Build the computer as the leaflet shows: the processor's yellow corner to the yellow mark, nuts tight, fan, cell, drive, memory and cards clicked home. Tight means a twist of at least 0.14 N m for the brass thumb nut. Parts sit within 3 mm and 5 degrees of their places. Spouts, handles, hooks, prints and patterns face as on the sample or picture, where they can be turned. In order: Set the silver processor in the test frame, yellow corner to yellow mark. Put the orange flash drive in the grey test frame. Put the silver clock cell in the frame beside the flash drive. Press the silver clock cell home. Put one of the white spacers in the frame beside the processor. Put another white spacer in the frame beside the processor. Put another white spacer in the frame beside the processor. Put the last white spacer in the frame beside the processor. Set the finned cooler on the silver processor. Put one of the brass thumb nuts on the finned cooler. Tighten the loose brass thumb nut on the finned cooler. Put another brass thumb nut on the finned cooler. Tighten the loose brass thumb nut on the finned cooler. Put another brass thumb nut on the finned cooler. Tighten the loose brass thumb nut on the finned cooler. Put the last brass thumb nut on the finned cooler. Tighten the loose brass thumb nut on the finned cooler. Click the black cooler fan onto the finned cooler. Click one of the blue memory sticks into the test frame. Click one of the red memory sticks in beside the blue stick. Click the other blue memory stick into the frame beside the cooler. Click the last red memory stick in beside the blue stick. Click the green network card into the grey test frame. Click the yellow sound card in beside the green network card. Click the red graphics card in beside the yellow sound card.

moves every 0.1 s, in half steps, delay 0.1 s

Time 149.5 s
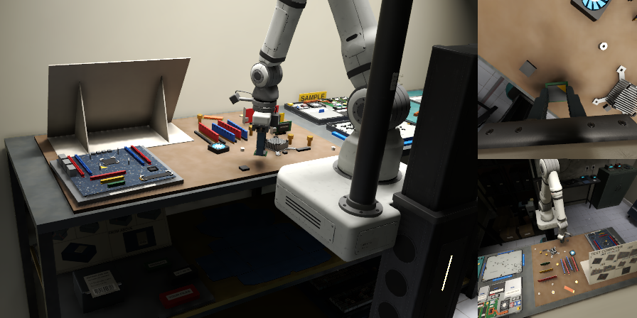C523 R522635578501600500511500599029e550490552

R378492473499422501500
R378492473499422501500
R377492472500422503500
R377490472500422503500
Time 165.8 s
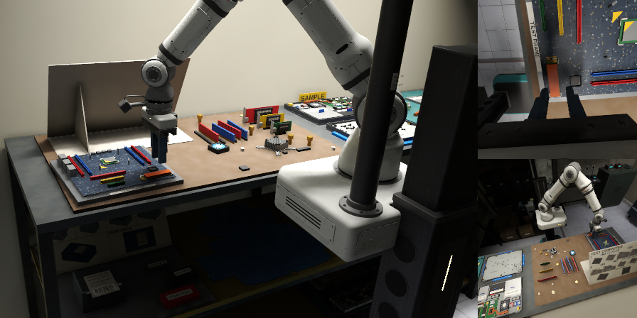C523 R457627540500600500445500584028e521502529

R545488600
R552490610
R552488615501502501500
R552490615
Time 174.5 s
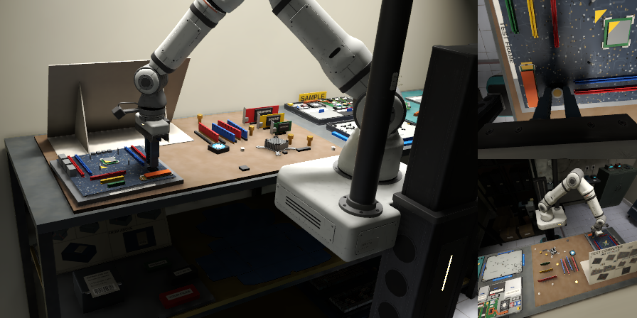C523 R451635547500600500445500584019e515509533

R501508499
R501508499
hold
R500504500
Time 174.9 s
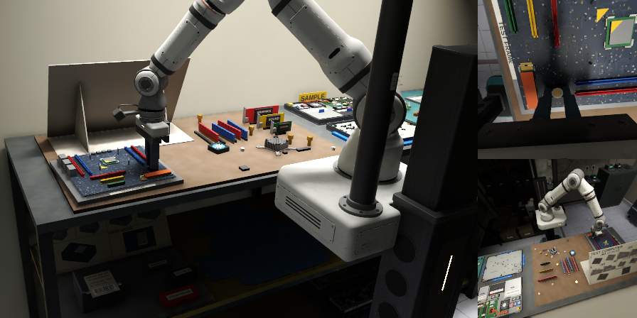C523 R451636546500600500445500584019e514509533

R500504500
hold
hold
R500500500
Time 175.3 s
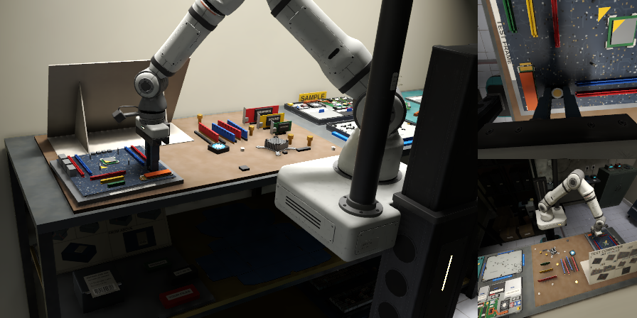C523 R451637546500600500445500584019e514510533

hold
hold
R500500500500500500510
R500500500500500500508
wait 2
R500498500
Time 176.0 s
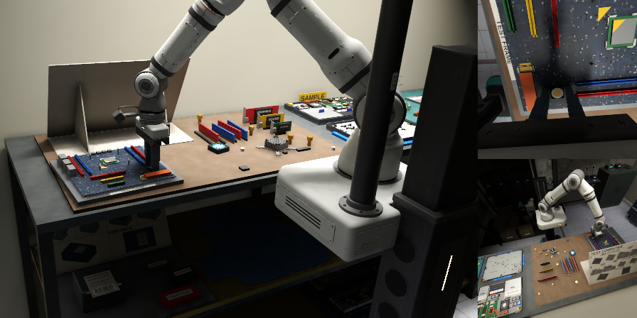C523 R451637546500600500445500584027e514510534

R500494500
R500492500
R503492500
hold
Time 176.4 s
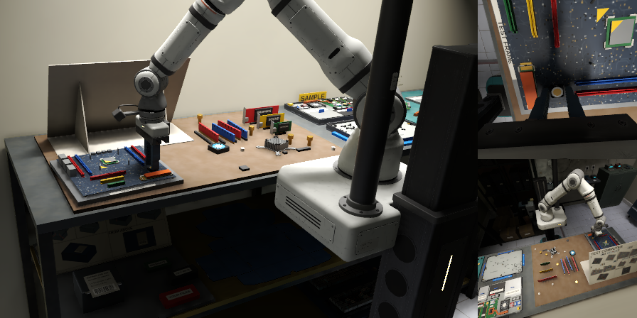C523 R451636546500600500445500584027e514510533

R500498500
R500498500500500500473
R500500500
R500500500
hold
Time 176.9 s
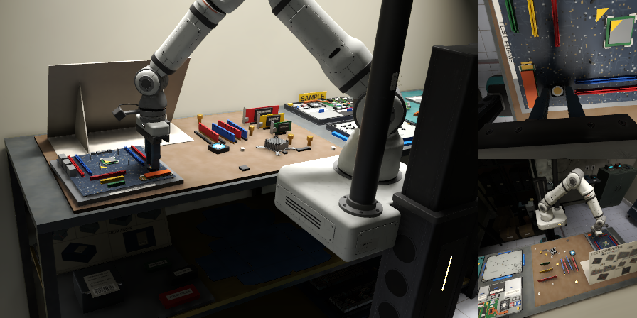C523 R451636546500600500445500584024e514509533

hold
hold
hold
R500502500
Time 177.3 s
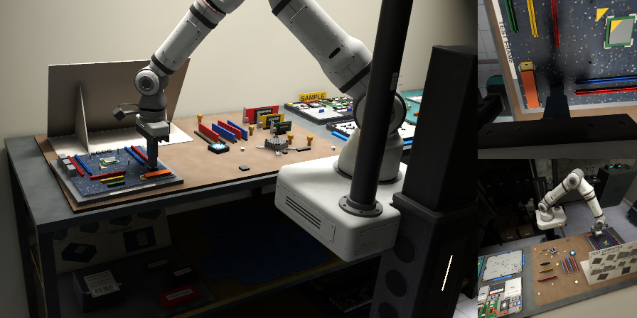C523 R451636546500600500445500584000e514509533

R500506500
R500510500
R500514500
R500522500
